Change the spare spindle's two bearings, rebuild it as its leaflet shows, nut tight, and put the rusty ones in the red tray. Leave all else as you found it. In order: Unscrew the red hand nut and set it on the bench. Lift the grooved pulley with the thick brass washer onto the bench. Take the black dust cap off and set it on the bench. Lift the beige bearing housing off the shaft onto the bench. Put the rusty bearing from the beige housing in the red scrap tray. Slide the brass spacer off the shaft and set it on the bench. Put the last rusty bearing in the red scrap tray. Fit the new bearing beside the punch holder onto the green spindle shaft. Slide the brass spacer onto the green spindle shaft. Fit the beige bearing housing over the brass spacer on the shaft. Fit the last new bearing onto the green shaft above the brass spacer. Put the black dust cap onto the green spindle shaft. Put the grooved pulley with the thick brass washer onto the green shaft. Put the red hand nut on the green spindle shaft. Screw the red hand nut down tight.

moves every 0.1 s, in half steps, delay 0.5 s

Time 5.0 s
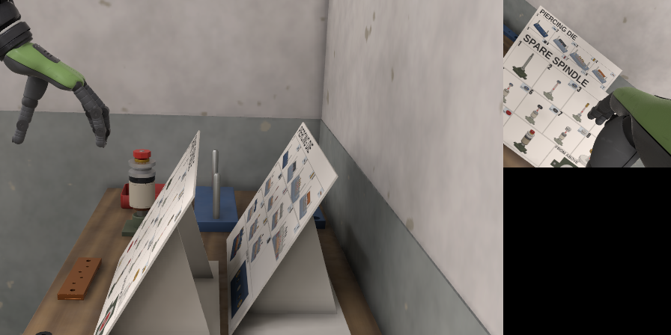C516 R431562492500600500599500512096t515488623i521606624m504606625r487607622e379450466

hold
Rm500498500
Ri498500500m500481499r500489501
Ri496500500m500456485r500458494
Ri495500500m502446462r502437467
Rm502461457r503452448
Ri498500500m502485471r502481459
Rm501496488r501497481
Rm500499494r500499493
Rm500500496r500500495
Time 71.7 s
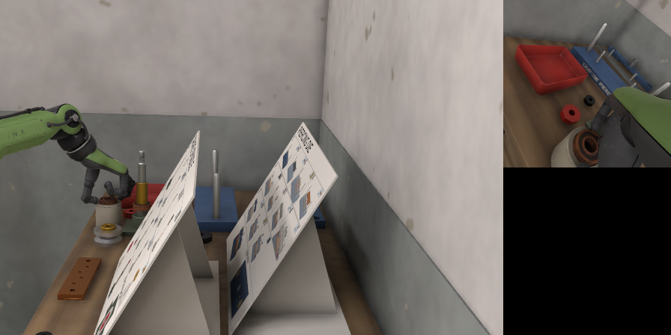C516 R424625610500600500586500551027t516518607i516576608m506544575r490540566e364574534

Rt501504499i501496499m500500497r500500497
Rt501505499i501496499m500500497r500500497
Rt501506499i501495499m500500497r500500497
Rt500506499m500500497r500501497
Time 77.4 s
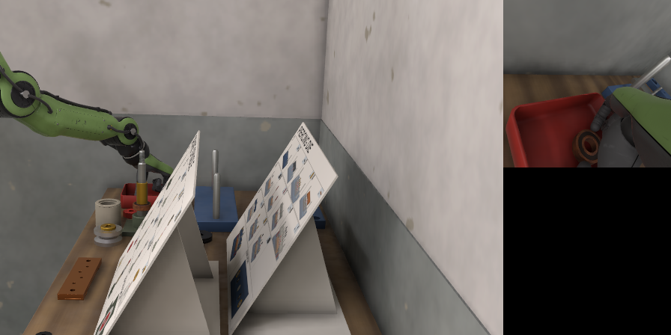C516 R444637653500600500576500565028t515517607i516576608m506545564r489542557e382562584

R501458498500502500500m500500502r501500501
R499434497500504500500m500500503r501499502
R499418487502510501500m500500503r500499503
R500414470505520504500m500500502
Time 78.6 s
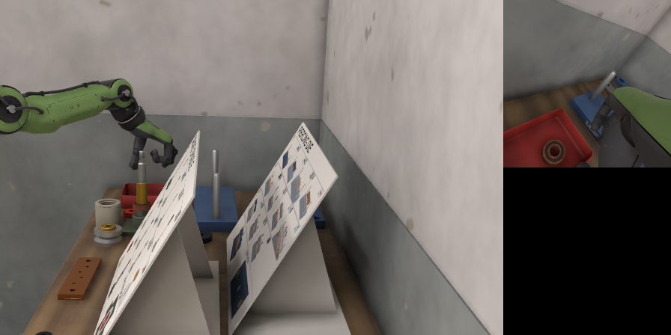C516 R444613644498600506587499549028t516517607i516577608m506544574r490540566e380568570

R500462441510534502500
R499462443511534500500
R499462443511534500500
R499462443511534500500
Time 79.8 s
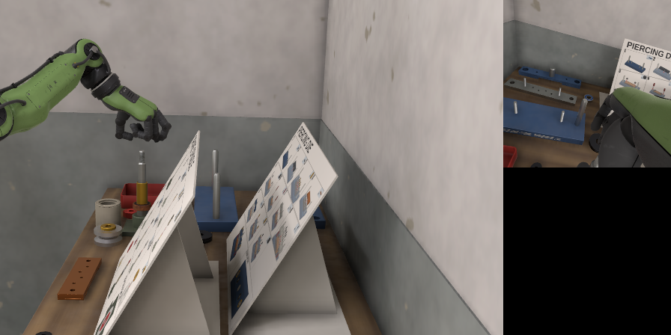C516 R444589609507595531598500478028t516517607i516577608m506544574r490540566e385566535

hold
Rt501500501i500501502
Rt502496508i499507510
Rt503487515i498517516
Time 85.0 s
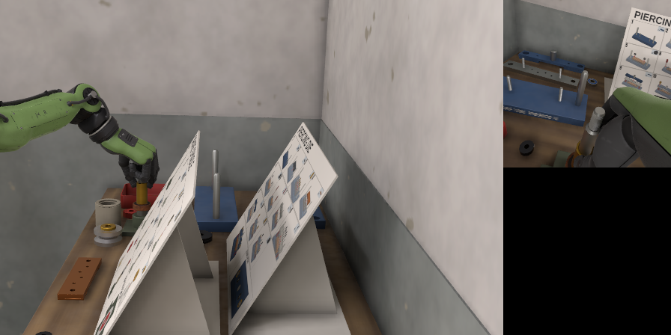C516 R444610603505594534599500486008t515530624i516563626m506544568r490540560e378567526

R499400502500524500500
R497400501500524500500
R497412501500520500500
R503432497500518500500
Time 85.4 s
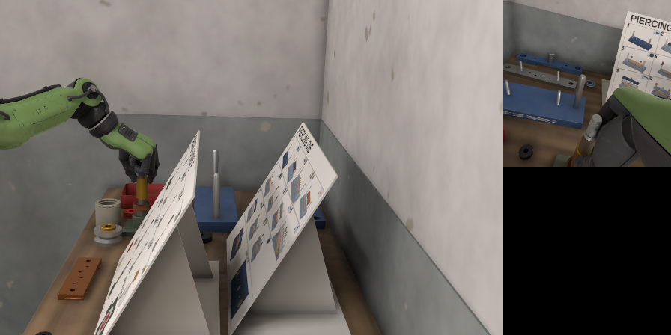C516 R444606603506594534598500483008t515530624i516563626m507544564r490542557e380567526

R510452491500516500500
R518478484500516500500
R523506477500516500500
R533532471499516502500
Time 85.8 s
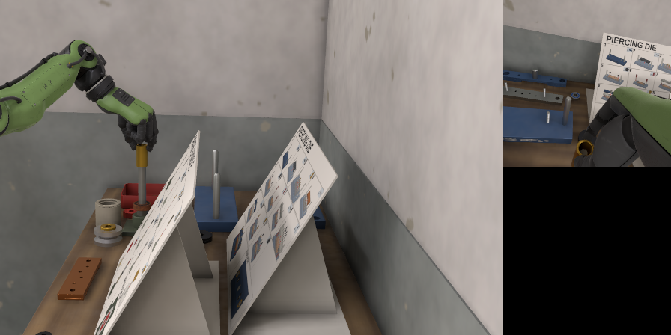C516 R444587603511594533595500468009t515530624i516563626m507545563r490542556e386564530

R540552463499518502500
R542570460500514500500
R539584461
R533596469500492500500
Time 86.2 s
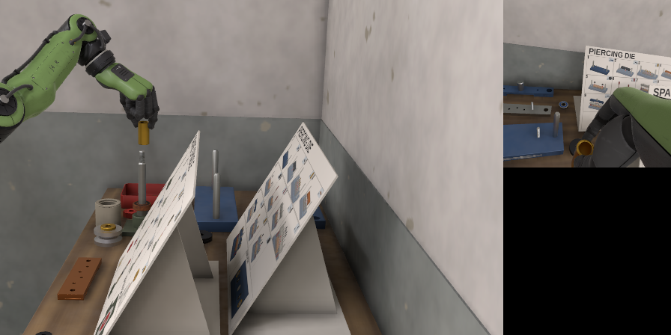C516 R446577602515594531590500457009t515530624i516563626m507545563r490542556e391562534

R522604479500480500500
R512606488500472500500
R504604495500468500500
R501592498501470498500
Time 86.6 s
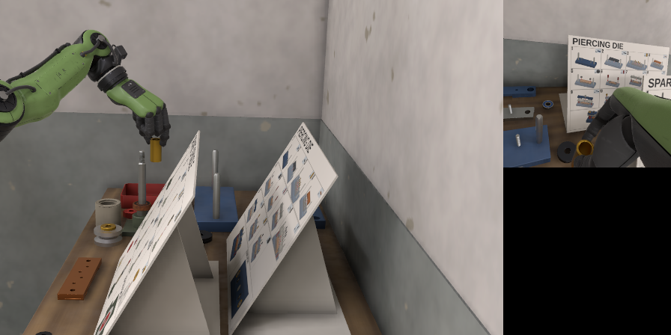C516 R454587595518594529584500446009t515530624i516563626m507545563r490542556e391561530

R498574499501476498500
R499552502501484498500
R499536502500490500500t503514496m500500499r500501499
R499520502500494500500
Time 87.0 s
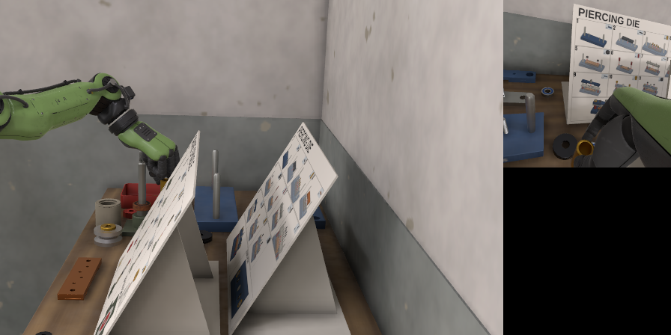C516 R459608590515594530590500456009t515530624i516563626m507545563r490542556e387562525

hold
R500500500
hold
hold
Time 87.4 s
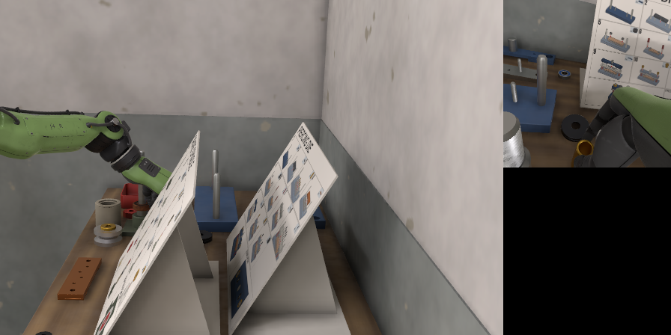C516 R459624590510594533596500472009t515530624i516563626m507545563r490542556e383564525

hold
hold
R500500500
hold
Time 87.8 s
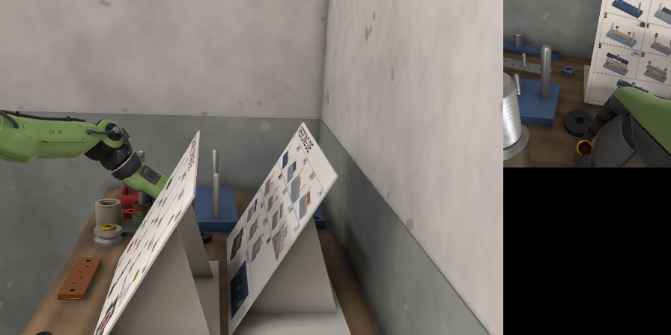C516 R459626590509594533597500474009t516530624i516563626m507545562r490543555e382565526

hold
R500502500t501507498i501493498
Rt499500500i500499500
Rt500499500i500502500
Rt500498500i500503500
Rt500497500i500504500
Rt500492500i500508500m500499503r500499503
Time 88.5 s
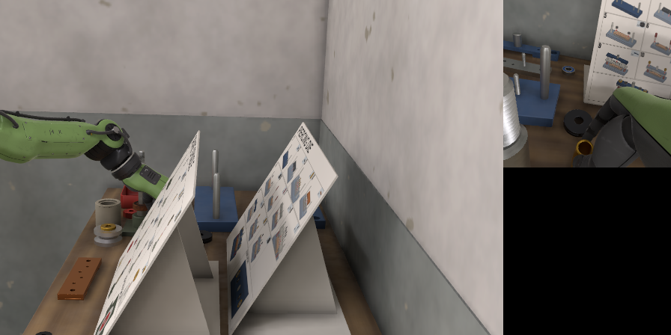C516 R459626590509594533597500474009t516530624i516563626m507545562r490543555e382565526

Rt500486500i500514500m500499507r500499505
R500498500t499489500m500498507r500499505
Rm500500506r500499505
Ri499502499m500500505r500499505
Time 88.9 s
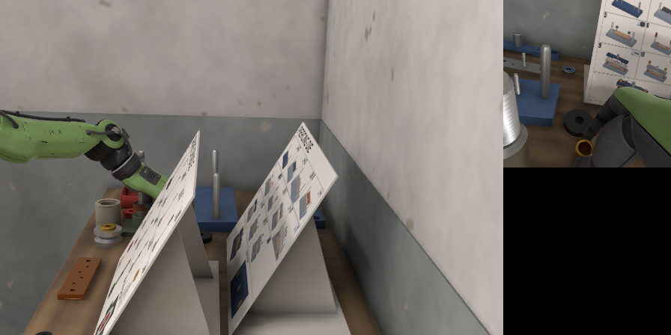C516 R459627590509594533597500474012t516528625i516565626m507545562r490543555e382565526

Rr500498504
hold
hold
Rm500500501r500500501
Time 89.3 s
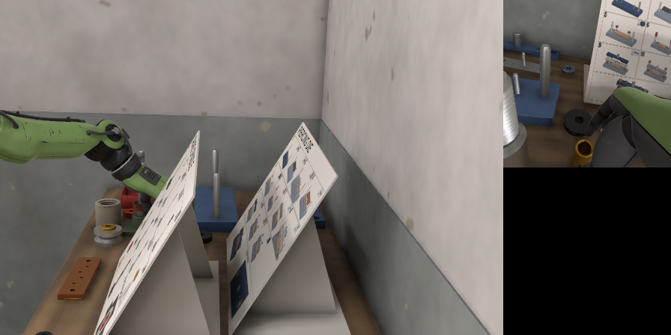C516 R459627590509594533597500474030t516516625i516579626m507543569r490542560e382565526

R500492500500502500500
R500480500500506500500
R499460502500510500500
R499440502500516500500
R497418501500524500500
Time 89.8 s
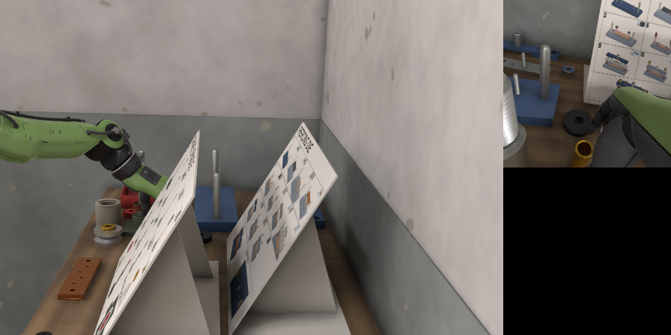C516 R459627590509594533597500474033t515513625i515581625m507543574r490540565e382565526

R497404501500530500500
R496398505500532500500
R495396507500532500500
R482404516500522500500
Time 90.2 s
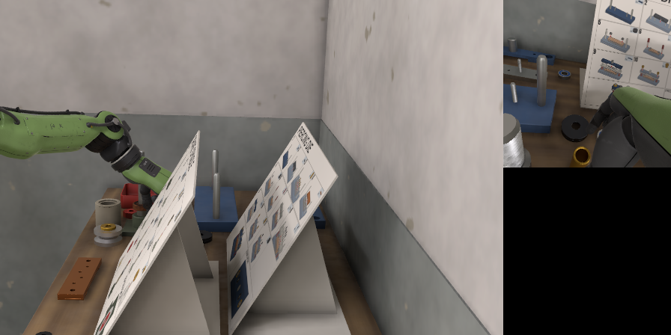C516 R459621590510594533595500469033t515513625i515581625m507543574r490540566e383564525

R464416532499504502500
R453432542499486502500
R449454545500476500500
R455480543500472500500
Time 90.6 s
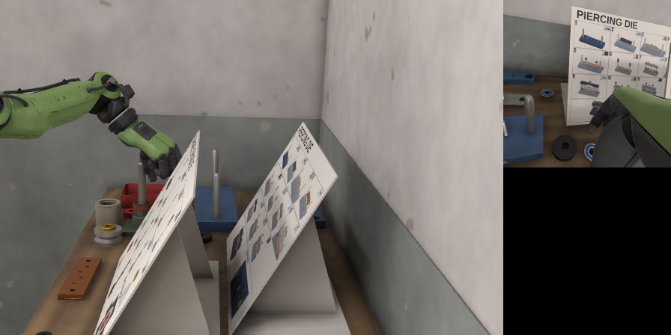C516 R458601590517594530587500450033t515513625i515581625m507543574r490540566e388561524

R462504536500472500500
R473528525500474500500
R487548514500478500500
R496570505500480500500
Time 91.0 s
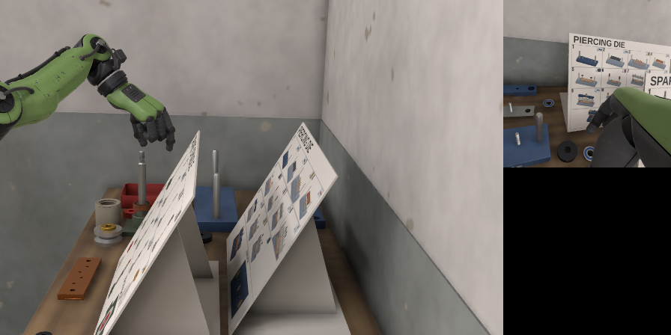C516 R451585597517594530587500450033t515514625i515581625m507543574r490540566e391561529

R499588502500480500500
R500598500500478500500
R502602501500478500500
R500594500500480500500
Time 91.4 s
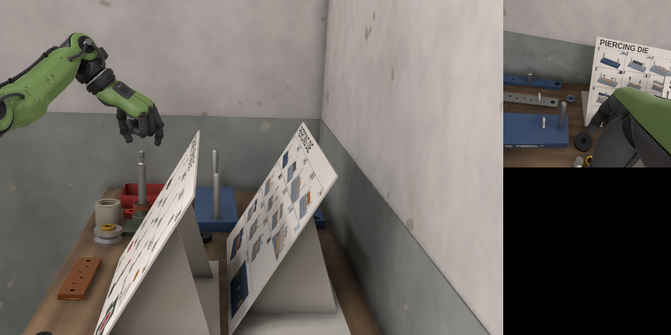C516 R444587603511594532594500467033t515514625i515581625m507543574r490540566e387564530

R500578500503484499500
R500558500503488499500
R501538498500492500500
R500520500
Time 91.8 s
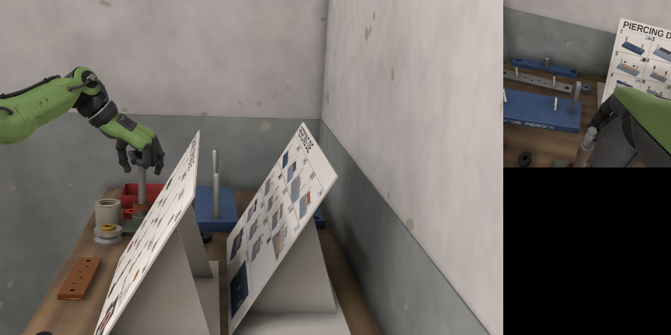C516 R444605603506594533598500482033t515514625i515581625m507543574r490540566e381566527

R500508500
hold
hold
Rt500509500i500491501
